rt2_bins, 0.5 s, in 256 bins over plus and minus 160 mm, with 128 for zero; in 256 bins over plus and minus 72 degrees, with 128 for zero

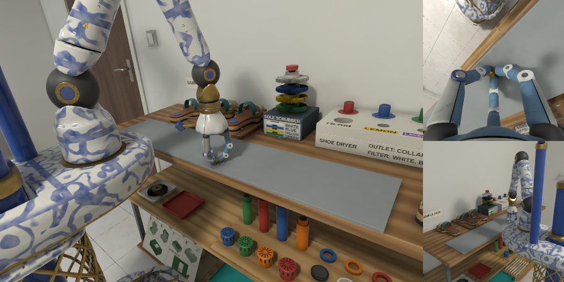R 325 -179 23, 0 0 -100, 97 26 0, 12, tips 0 -15 146, 11 6 145, -13 8 146. Base. Camera -159 -640 370, 66 64 -40, 66 -74 -10

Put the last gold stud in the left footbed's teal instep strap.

0 130 131 160 128 128 128 239 128 128 128 128 128 128 128 128 128 128 128 128
